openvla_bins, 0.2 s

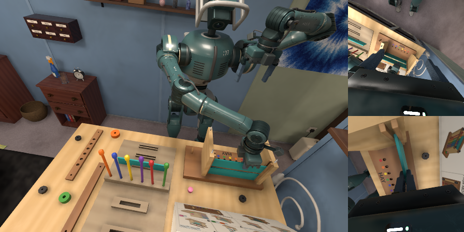R 298 207 665, 9 74 67, -12 68 -73, 5. L 311 -150 638, -9 72 69, 99 -2 16, 110. Base. Camera 719, 9 -72 -69

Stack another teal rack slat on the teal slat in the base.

128 135 134 128 128 128 0 128 128 128 128 128 128 255 128 128 128
